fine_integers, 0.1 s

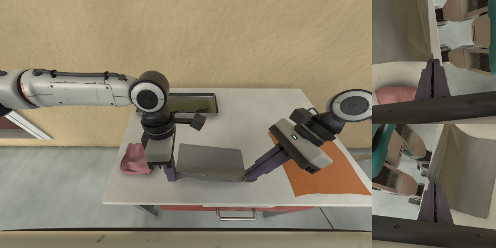R 285 -187 916, -25 53 -81, 97 6 -25, 2. L 282 41 911, -27 -9 -96, -96 1 27, 2. Base. Head 0 52. Camera 145 0 1327, 62 0 -79, 0 -100 0
28483,-18746,91612,-18051,-17902,-2766,188,28163,4093,91139,20322,-20378,-1900,197,0,0,0,16,9067

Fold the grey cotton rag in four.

28293,-18763,91462,-17982,-17883,-2648,0,27978,4042,91099,20310,-20344,-1938,73,1,0,0,16,9085
